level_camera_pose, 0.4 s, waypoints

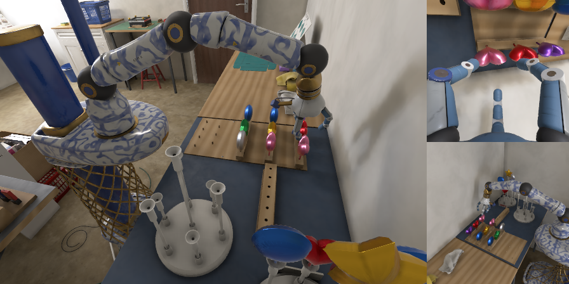R 273 430 564, 22 95 22, 66 -31 69, 73, tips 0 -44 147, 39 22 147, -38 22 147. Base. Camera 600, -4 64 77, 100 7 0
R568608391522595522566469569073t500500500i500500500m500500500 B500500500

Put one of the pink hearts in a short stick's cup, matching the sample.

R569620391522595522566469569055t500509500i491495500m507496500
